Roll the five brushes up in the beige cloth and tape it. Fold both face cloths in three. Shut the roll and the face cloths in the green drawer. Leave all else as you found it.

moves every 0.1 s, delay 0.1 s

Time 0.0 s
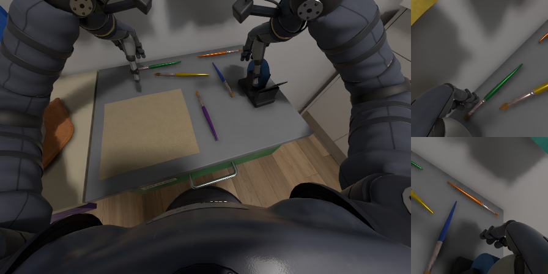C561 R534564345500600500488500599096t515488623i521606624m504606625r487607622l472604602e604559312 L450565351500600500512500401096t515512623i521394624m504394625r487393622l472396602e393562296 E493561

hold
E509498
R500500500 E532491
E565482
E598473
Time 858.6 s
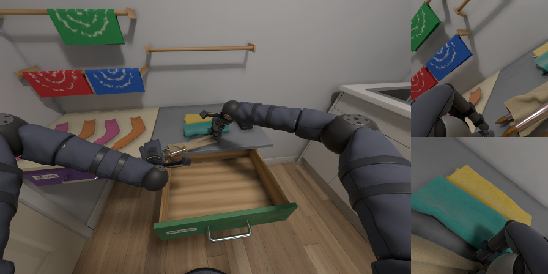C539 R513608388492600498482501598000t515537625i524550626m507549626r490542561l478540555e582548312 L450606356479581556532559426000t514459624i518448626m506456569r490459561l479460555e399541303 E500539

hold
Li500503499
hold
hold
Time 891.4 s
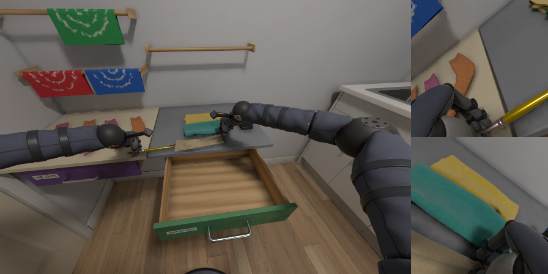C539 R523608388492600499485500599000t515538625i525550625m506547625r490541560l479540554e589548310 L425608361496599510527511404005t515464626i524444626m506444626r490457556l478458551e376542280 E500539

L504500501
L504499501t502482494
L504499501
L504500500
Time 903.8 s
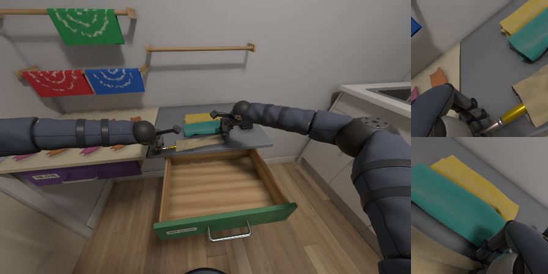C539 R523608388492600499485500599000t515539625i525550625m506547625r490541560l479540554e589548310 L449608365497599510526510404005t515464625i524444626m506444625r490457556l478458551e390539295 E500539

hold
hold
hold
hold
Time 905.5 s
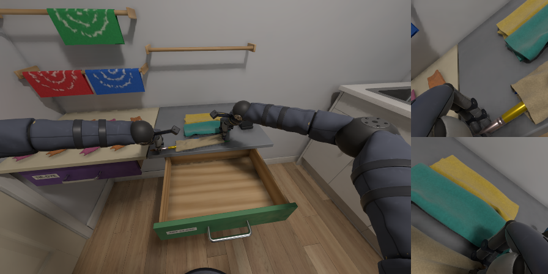C539 R523608388492600499485500599000t515539625i525550625m506547625r490541560l479540554e589548309 L449608365498599510522510403005t515464625i525443626m505444625r490457556l478458551e390539295 E500539

L505500501
L505500500
L505500500
L506500501t501483494m500507497
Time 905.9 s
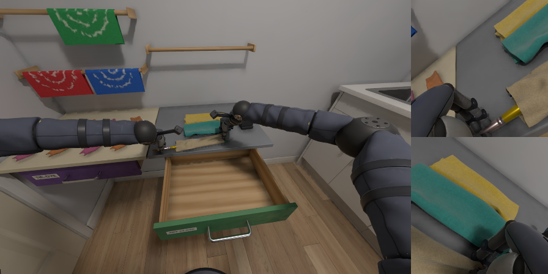C539 R523608388492600499485500599000t515539625i525550625m506547625r490541560l479540554e589548310 L451608365498599510522510403005t515464625i525443626m505444625r490457556l478458551e391539296 E500539

L506500501e506496504
L504500501
L503499500
hold
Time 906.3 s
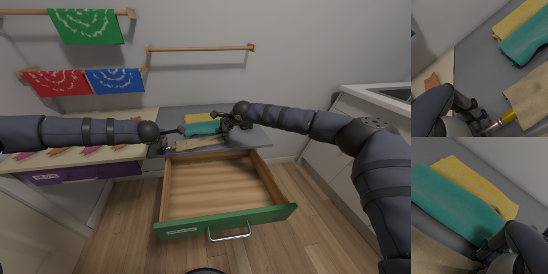C539 R523608388492600499485500599000t515539625i525550625m506547625r490541560l479540554e589548310 L453608366498599510522510403005t515464625i525444626m506444626r490457556l478458551e393538297 E500539

L501500500
hold
hold
hold
L501500500
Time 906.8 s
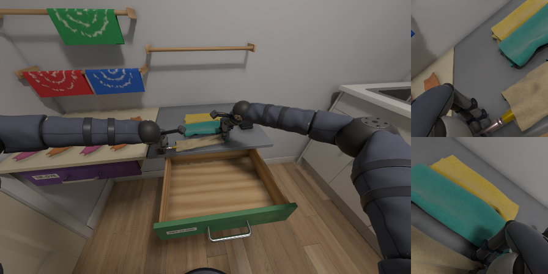C539 R523608388492600499485500599000t515539625i525550625m506547625r490541560l479540554e589548310 L454608366498599510522510403005t515464625i525444626m506444626r490457556l478458551e393538298 E500539

L503500500
L505500500
L505500500500499500500
L505500501
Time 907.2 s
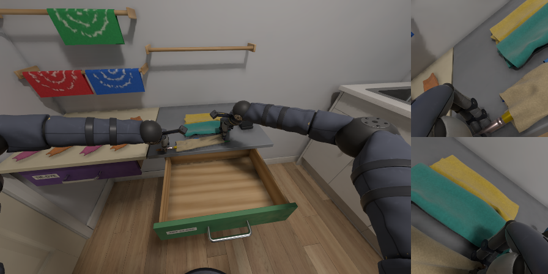C539 R523608388492600499485500599000t515539625i525550625m506547625r490541560l479540554e589548309 L455608366498599510523510403005t515464625i525444626m506444626r490457556l478458551e394538299 E500539

L506500501
L506500501500499499500
L506500501
L506500501
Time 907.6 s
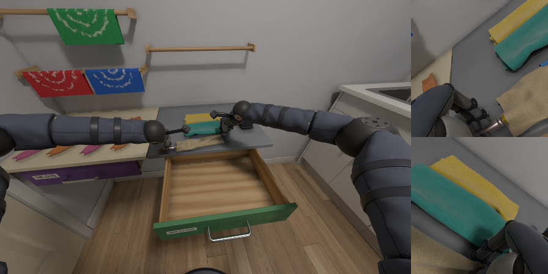C539 R523608388492600499485500599000t515539625i525550625m506547625r490541560l479540554e589548309 L458608366499599510524510403005t515464625i525444626m506444626r490457556l478458551e396538300 E500539

L505500501501499500500
L505500501
L506500501
L505500501
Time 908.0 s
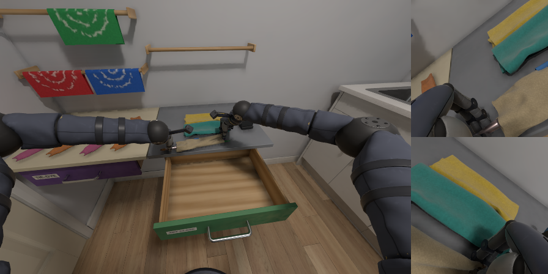C539 R523608388492600499485500599000t515539625i525550625m506547625r490541560l479540554e589548310 L460608367498599511525511404005t515464625i524444626m506444626r490457556l478458551e398539302 E500539

L503500500500499500500
L502500500
hold
hold
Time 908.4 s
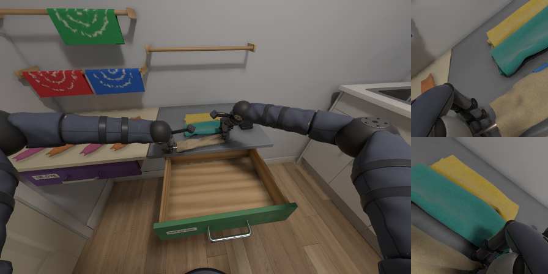C539 R523608388492600499485500599000t515539625i525550625m506547625r490541560l479540554e589548310 L461608367498599511526511404005t515464625i524444626m506444626r490457556l478458551e399539302 E500539

hold
hold
hold
hold
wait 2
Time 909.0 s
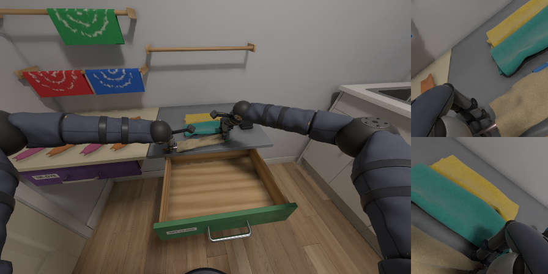C539 R523608388492600499485500599000t515539625i525550625m506547625r490541560l479540554e589548309 L461608367498599511526511404005t515464625i524444626m506444626r490457556l478458551e399539302 E500539

hold
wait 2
Lt501490497i499505498m500505497
Lt500498500i500501500m500501500
Lt500501500i500499500m500499500
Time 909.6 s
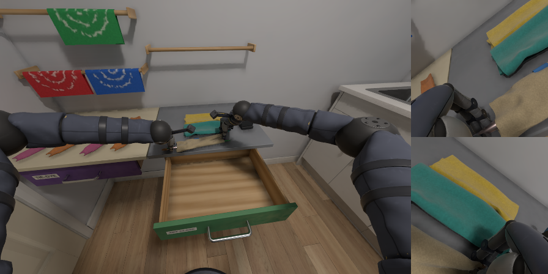C539 R523608388492600499485500599000t515539625i525550625m506547625r490541560l479540554e589548309 L461608367498599511526511404005t515464625i525444626m506444626r490457556l478458551e399539302 E500539

Lt500502500i500497500m500497500
Lt500503500i500496500m500496500
Lt500505500i500493500m500494500r500501501l500501501
Lt500504499i499495499r500501502
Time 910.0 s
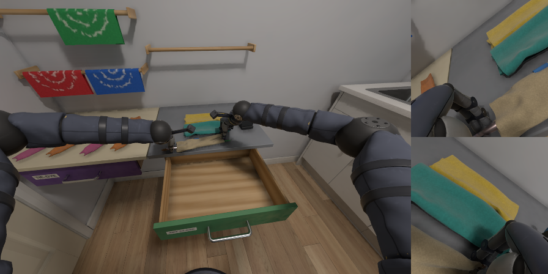C539 R523608388492600499485500599000t515539625i524550625m506547625r490541560l479540554e589548309 L461608367498599511526511404013t514468625i525440626m506440626r490457556l478458551e399539302 E500539

Lt501501499r500502506l500501504
Li499500499r500501504l501503505
Lr500501506l501502506
Lr500501505
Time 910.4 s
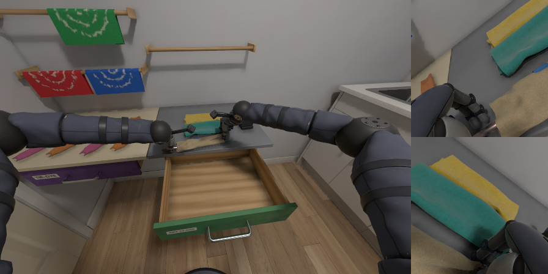C539 R523608388492600499485500599000t515539625i524550625m506547625r490541560l479540554e589548309 L461608367498599511526511404018t515470624i523437625m506436626r490459561l478461556e399539302 E500539

Lr500501503l500499503
Lr500500502l500500502
Lr500500501
hold
hold
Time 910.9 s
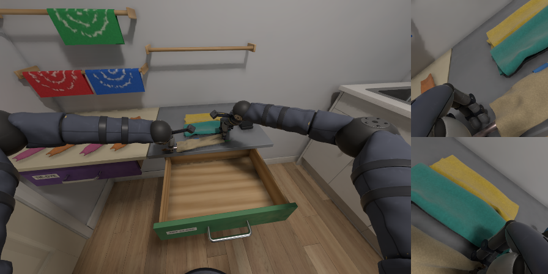C539 R523608388492600499485500599000t515539625i524550625m506547625r490541560l479540554e589548309 L461608367498599511526511404018t515470624i523437625m506436626r490460566l478461560e399539302 E500539

L498500499
L495500499
L490500498
L486500497
L484500497e488499491
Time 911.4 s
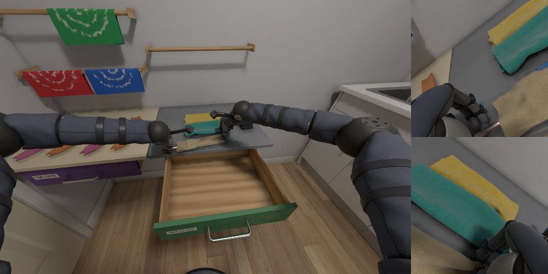C539 R523608388492600499485500599000t515539625i524550625m506547625r490541560l479540554e589548309 L458609366498599511525511404018t515470624i523437625m506436626r490460566l478461560e396539300 E500539

L483499496e488497490
L483499496
L483500496
L483501496
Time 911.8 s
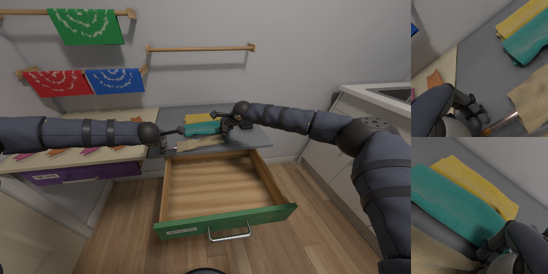C539 R523608388492600499485500599000t515539625i524550625m506547625r490541560l479540554e589548310 L451609365498599511526511404018t515470624i523437625m506436626r490460566l478461560e390539296 E500539

L485500497
L489500498
L493500498
L496500499
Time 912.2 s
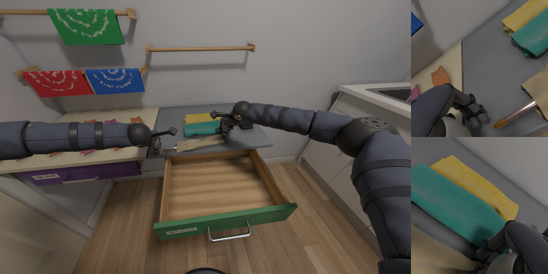C539 R523608388492600499485500599000t515539625i524550625m506547625r490541560l479540554e589548310 L445609364498599511526511404018t515470624i523437625m506436626r490460566l478461560e386540292 E500539

hold
hold
hold
Lt500495500i500504500m500506499
hold
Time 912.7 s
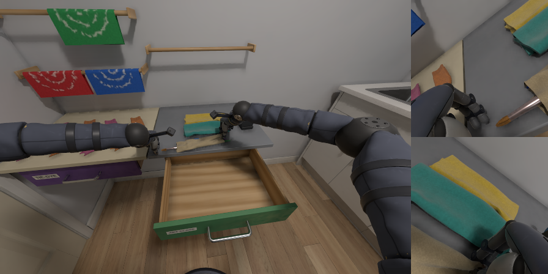C539 R523608388492600499485500599000t515539625i524550625m506547625r490541560l479540554e589548310 L444609364498599511526511404016t515469624i523438625m506438626r490460566l478461560e386540292 E500539

Lt500495500i500504500m500506500
Lt500495500i500504500m500504500
Lt500496500i500504500m500505500
Lt500495500i500504500m500505500
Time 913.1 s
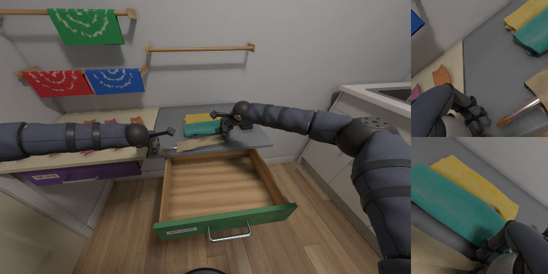C539 R523608388492600499485500599000t515539625i524550625m506547625r490541560l479540554e589548310 L444609364498599511526511404003t515462624i523443625m506445625r490460566l478461560e386540292 E500539

Lt500495500i500504500m500505500
Lt500496500i500505500
Lt500499500i500502500m500501500
Lt500494498i500502499m500503499r500500499l501500499
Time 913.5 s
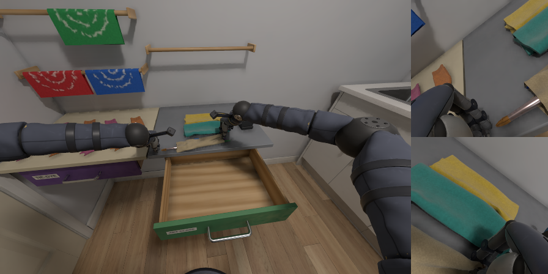C539 R523608388492600499485500599000t515539625i524550625m506547625r490541560l479540554e589548310 L445609364498599511526511404000t515459625i524447625m506449626r490460566l478461560e386540292 E500539

Lt500489496i499504498m500505497r500500497l501500497
Lt501486495i499505498m500507497
Lt500496499i500501500m500502499r500500497l501499497
Lr500500497l501500497
L501500499l500499498
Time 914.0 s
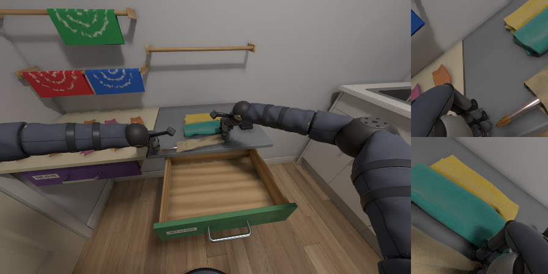C539 R523608388492600499485500599000t515539625i524550625m506547625r490541560l479540554e589548310 L445609364498599511526511404000t516457624i524447625m506449625r490460562l479461556e386540292 E500539

L502501499r500499498
L504501499
L505501499
L505500500
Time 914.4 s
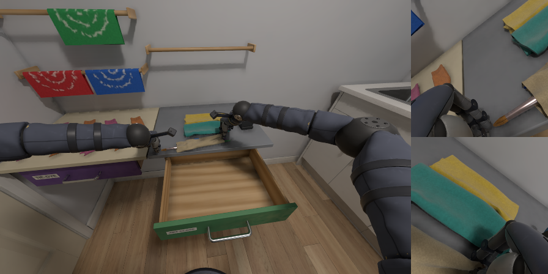C539 R523608388492600499485500599000t515539625i524550625m506547625r490541560l479540554e589548310 L446609363498599511526511404000t516457624i524447625m506449625r490459560l479460555e387540293 E500539

L506500501
L506500501
L506500501r500500501
L506500501e507497505
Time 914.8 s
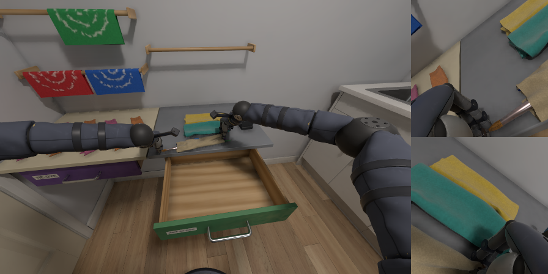C539 R523608388492600499485500599000t515539625i524550625m506547625r490541560l479540554e589548310 L448609364498599511526511404000t516456624i524448625m506449625r490459560l479460555e389540294 E500539

L507500501t500492497i499503499m499504498r499500500
L507499502t500495498i499501499m500503498r499499499l500500499
L507499502r500499498
L506500501
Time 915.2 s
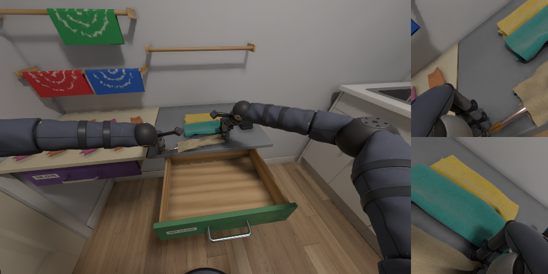C539 R523608388492600499485500599000t515539625i524550625m506547625r490541560l479540554e589548310 L451609364498599511526511404000t516456624i523448625m507449625r490458560l478460554e391539296 E500539

L506501501t500494498i500502499m499504498l500499499
L507500501t500493497r500499498l500499499
L507500501t500492497i499504499m499505498l500499498
L507500501t501490497m500506498r499499498
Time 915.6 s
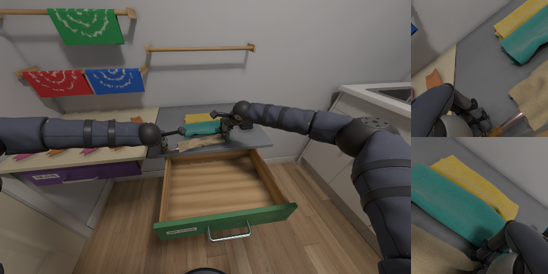C539 R523608388492600499485500599000t515539625i524550625m506547625r490541560l479540554e589548309 L454609365498599511525511404000t515455624i524447625m506449625r490457558l478459553e393539298 E500539

L506499501t501489496i498505498m500506497
L505499501t501493498i499503499m500504498r500499498l500499498
L504500501t500498499i500501500m500502499r500500499l501500500
Lm499501499r500501502l501501501
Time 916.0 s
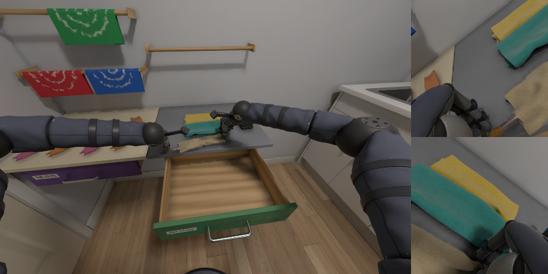C539 R523608388492600499485500599000t515539625i524550625m506547625r490541560l479540554e589548310 L456609365498599511526511404000t516456624i524447625m506450625r490457556l478458551e395539299 E500539

Lr500501503l501501503
Lr500501503
Ll500501502
Lt500498499r500501501
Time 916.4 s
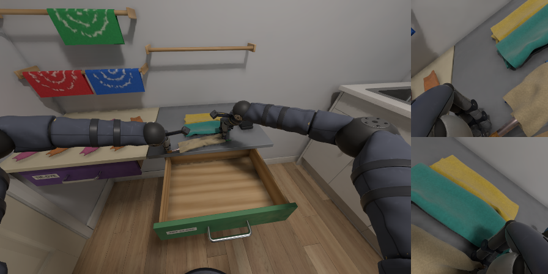C539 R523608388492600499485500599000t515539625i524550625m506547625r490541560l479540554e589548310 L457609365498599511526511404000t515456624i524447626m505449625r490458559l479459554e395539300 E500539

Lr500500501
Lr500500501
hold
hold
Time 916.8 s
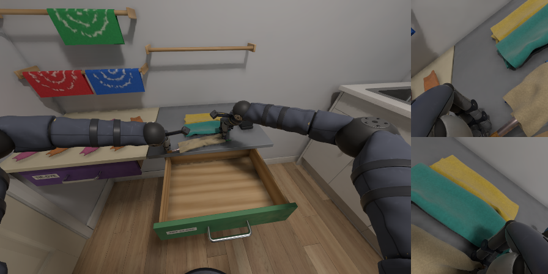C539 R523608388492600499485500599000t515539625i524550625m506547625r490541560l479540554e589548309 L457609365498599511526511404000t515457624i524447626m505449625r490459560l478460554e395539300 E500539

hold
hold
Lt500497499
hold
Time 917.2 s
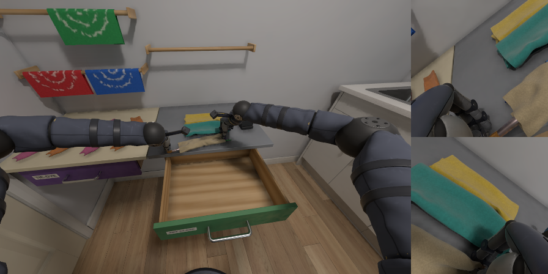C539 R523608388492600499485500599000t515539625i524550625m506547625r490541560l479540554e589548309 L457609365498599511526511404000t515457624i524447626m505449625r490459560l478460554e395539300 E500539

hold
hold
Lm501502499
hold
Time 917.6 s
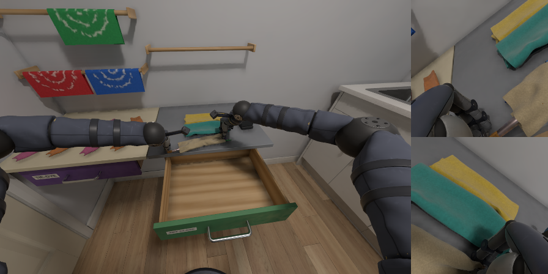C539 R523608388492600499485500599000t515539625i524550625m506547625r490541560l479540554e589548309 L457609365498599511526511404000t515457624i524447626m506449625r490459560l478460554e395539300 E500539

hold
hold
Lt500497499m499502500
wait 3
Lm500501499
